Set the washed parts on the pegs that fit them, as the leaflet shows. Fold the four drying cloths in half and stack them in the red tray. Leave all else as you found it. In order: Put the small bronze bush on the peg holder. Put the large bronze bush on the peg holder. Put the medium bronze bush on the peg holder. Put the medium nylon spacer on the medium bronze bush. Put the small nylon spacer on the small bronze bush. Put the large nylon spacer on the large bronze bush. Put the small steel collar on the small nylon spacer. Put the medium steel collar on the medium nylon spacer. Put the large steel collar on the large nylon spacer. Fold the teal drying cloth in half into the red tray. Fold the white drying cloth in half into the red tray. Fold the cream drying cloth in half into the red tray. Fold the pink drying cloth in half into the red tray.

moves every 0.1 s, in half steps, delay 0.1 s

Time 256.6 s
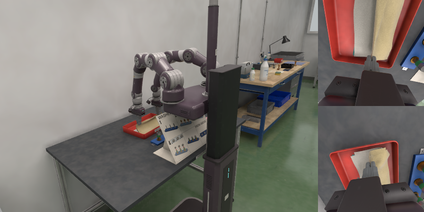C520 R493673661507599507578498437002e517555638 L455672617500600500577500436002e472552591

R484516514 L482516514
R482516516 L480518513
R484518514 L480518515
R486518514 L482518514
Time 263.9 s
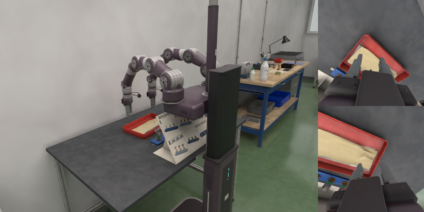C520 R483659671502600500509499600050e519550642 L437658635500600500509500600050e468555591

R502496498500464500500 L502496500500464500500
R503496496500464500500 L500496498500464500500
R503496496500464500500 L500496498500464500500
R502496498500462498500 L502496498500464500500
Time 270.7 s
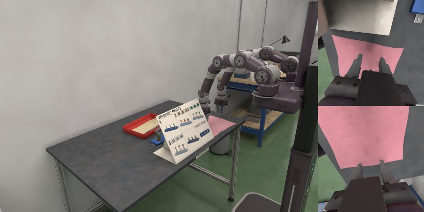C520 R620680664501600499434502575050e647560646 L576679625500600501434500575050e597561597

R503548494 L505548493
R502538498 L503538496
R502524498502500502500 L502524500
R502514498 L502514498
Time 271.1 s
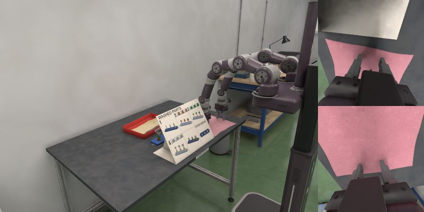C520 R621690663501600499434502575050e646569646 L576689624500600500434500575050e596569598

R502508498 L502508498
R502506500 L500506500
R502504500 L500504500
R502506500
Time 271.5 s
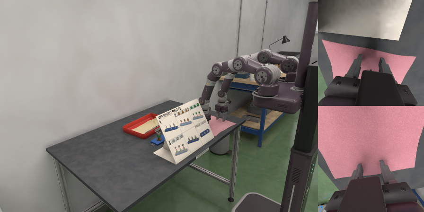C520 R621692663501600499434501575050e646572646 L576691624500600501434499575050e596572598

L502504500
hold
hold
R502506500500500500495 L502504498502500500495
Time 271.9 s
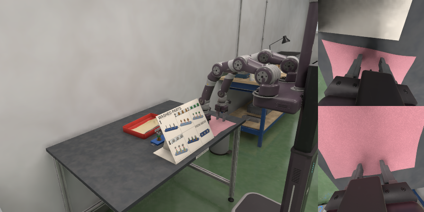C520 R621692663501600499434501575050e646572646 L576691624500600501434499575050e596573598

hold
R502504498500500500495 L502504500500500500495
L500504500500500500495
R502504498500500500495 L500504502502500500495
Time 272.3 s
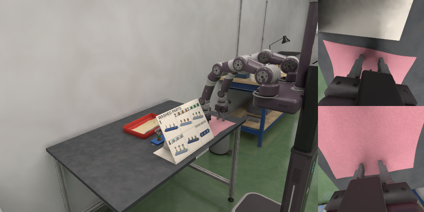C520 R621692663501600499434501575042e646572646 L577691624500600501434499575041e596572598

L500504500502500500495
R502504498500500502495 L500504500500500500495
L500504500500500500495
R500504500500500500495 L500504500502500500495
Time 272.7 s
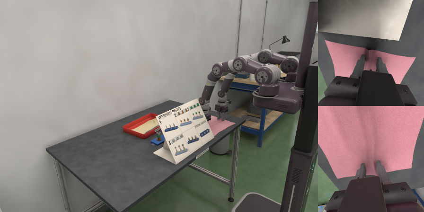C520 R621692663500600499434501575033e646572646 L576691624500600501434499575032e596572598

L502504498502500500495
R500504500500500500495 L502504498500500500495
L500504500500500500495
R502504500500500500495
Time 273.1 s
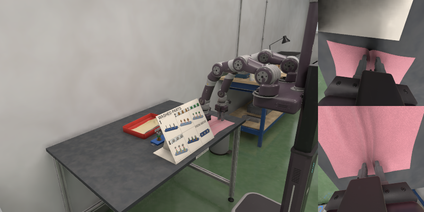C520 R621692663501600499434501575024e646572646 L576691624500600501433499575023e596572598

L500504500502500500495
R502504498500500500495
L502504498500500500495
R502504498500500500495
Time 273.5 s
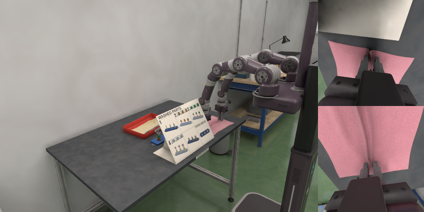C520 R621692663501600499434501575015e646572646 L576691624500600501433499575014e596572598

L500504500500502500495
R502504498500500500496
L502504498502500500497
R502506498498500500497
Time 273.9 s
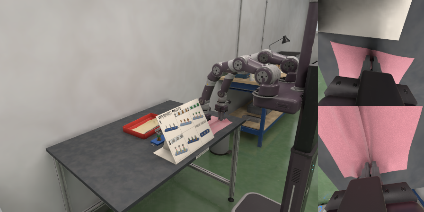C520 R621692663501600500434501575008e646572646 L576691624500600501434499575003e596572598

L502504498500500500497
R502504498500500500500
hold
R502506498500500500497
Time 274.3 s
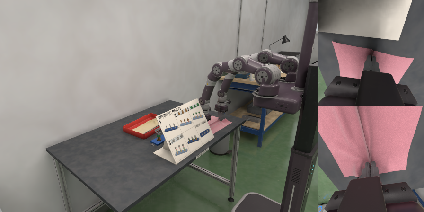C520 R621692663501600499433501575006e646572646 L576691624499600501434499575002e596572598

R502506498500500500504
R502506498500500500504 L502504498500500500504
hold
hold
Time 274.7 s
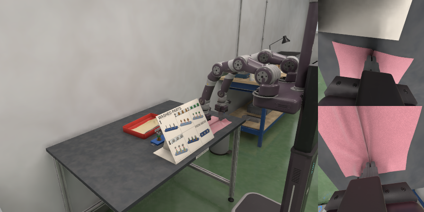C520 R621692663500600499433501574002e646572646 L576691624499600501434499575002e596572598

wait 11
R502502498 L502500500
R504498499 L502496500
R504488501 L502488500
R504478501 L502478500
R504466501 L504466501
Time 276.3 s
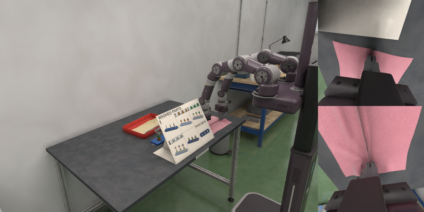C520 R621691663500600499433501574002e646571646 L576690625500600501434499575002e596571598

R506460501 L504458501
R505454505 L504454503
R505450507 L503452505
R505450509 L503450508
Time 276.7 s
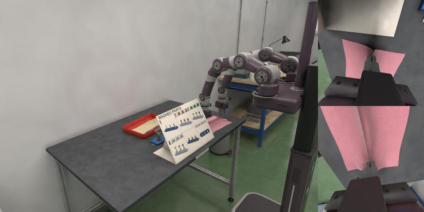C520 R621683664500600499433501574002e647564646 L577682625499600501434499575002e597564598

R503450508 L503450508
R503450508 L503450508
R503450508 L503450508
R503452510 L501450510
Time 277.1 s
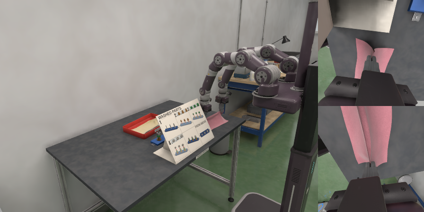C520 R622673666500600499433501574002e649554646 L577672627499600501434499575002e599555597

R500452514 L499450510
R496454514 L496452512
R492454515500498500500 L494454511500498500500
R485456518500496500500 L490456511500494500500
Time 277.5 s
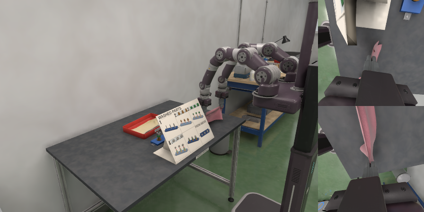C520 R621663668500600499433501575002e651547646 L577662630500600501434499575002e600548596

R481458519500494500500 L486458510500492500500
R477460519500492500500 L486462510500494500500
R477462521500492500500 L484462512500494500500
R477462521500494500500 L484462512500494500500
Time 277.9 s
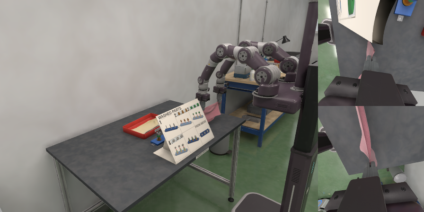C520 R617655672500600499430501572002e652543646 L575654632500600502431499572002e601543595

R475462521500494500500 L484464510498492500500
R475462521500494500500 L482462510498492500500
R475464521502492500500 L482462510500494500500
R477466519502492500500 L484466510500494500500
